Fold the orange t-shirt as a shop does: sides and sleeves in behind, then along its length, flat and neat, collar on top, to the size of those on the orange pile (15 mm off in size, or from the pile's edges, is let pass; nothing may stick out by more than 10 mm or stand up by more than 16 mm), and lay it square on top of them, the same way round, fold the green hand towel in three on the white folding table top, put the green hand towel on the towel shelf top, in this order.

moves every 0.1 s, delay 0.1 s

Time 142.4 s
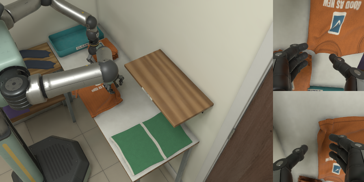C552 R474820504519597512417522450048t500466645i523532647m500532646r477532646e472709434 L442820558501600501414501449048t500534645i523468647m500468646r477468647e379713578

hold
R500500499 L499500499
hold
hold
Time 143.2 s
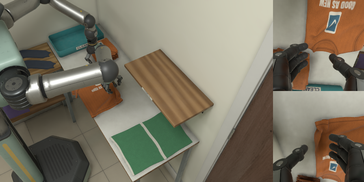C552 R471817501516598509415519450048t500466645i523532647m500532646r477532646e473707432 L438817557500600501414500449048t500534645i523468647m500468646r477468647e377711579

R481505478498503505500t500503500i500498500m500499500r500499500e503502490 L479505493500503500500t500497500i500502500m500502500r500502500
R478507477497503506500t500508498i500495499m500496499r500496499e503505492 L476507492500503500500t500499500
R476510478497503506500t500501500i500499500m500499500r500499500 L476509491500503500500t500499500
R475513481497502505500t500498500 L475513489t500501500
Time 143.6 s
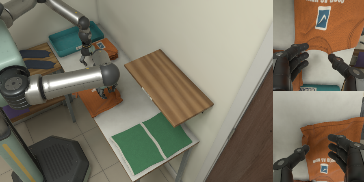C552 R462820491509599505412510454041t500471644i523528646m500530646r477529646e474708428 L429820555500600500412500453044t500531645i523470647m500470647r477470647e372711582

R476514484497501505500 L475514488500501500500
R477517486497500504500 L476517488
R479519488498500503500 L478519489
R482518490499500502500 L481518489
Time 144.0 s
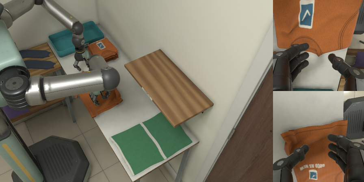C552 R451827485502600501411502454044t500469644i523529647m500530646r477530646e474713427 L419827550500600500411500454044t500532645i523470647m500470647r477470647e367716585

R486515493499500502500 L486514491e500508499
R492508496 L491509495
R497502498 L497502498
hold
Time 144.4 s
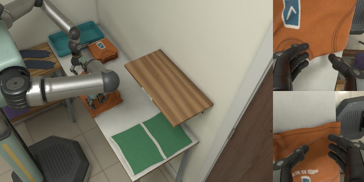C552 R447833483500600500411500455044t500468644i523529647m500530646r477530646e474718427 L414833547500600500411500454044t500532645i523470647m500470647r477470647e365719585

hold
R500503499 L500502499
R500507500 L500506499
R500511500 L500509498
R500512499e498504505 L500510498
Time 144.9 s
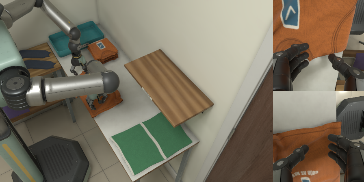C552 R447834483500600500411500454044t500468644i523529647m500530646r477530646e473719428 L414834547500600500411500454044t500532645i523470647m500470647r477470647e366720585

R500513499e498506504 L500511498
R500512500500499500500 L500511499
R500511499 L499509498
R500508499 L499507498
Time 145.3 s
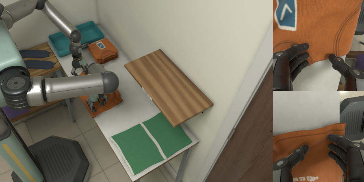C552 R447840483500600500411500454044t500468644i523529647m500530646r477530646e472722429 L414839547500600500411500454044t500532645i523470647m500470647r477470647e367723584

R500504499 L500504499
hold
hold
hold
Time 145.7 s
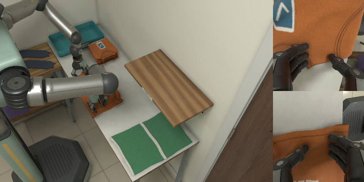C552 R447842483500600500411500454044t500468644i523529647m500530646r477530646e472724430 L414841546500600500411500454044t500532645i523470647m500470647r477470647e367725583

R499500499
R499501499 L499500499
R499502499 L499501499
R500502499 L499502499
R500502499 L500502499
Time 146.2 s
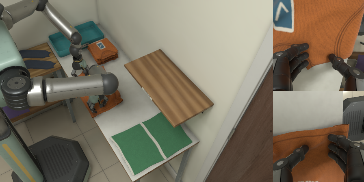C552 R447843483500600500411500454044t500468644i523529647m500530646r477530646e472724430 L414842546500600500411500454044t500532645i523470647m500470647r477470647e367725583

R499502499 L499502499
R499502499t500500501
L499502499t500499500
Ri500501500
hold
